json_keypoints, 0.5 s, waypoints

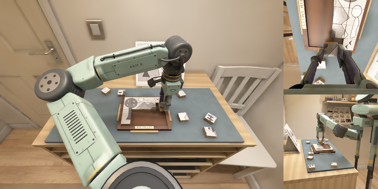R 569 -108 79, 0 -1 -100, 100 7 0, 39. Base. Head 0 45. Camera 237 0 467, 71 0 -70, 0 -100 0
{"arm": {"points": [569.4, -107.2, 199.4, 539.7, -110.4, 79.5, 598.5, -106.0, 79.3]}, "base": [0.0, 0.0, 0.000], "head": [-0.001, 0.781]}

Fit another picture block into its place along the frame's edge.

{"arm": {"points": [571.5, -98.2, 195.4, 545.5, -98.1, 75.5, 596.7, -98.3, 75.3]}, "base": [-0.1, -0.3, 0.000], "head": [-0.015, 0.798]}
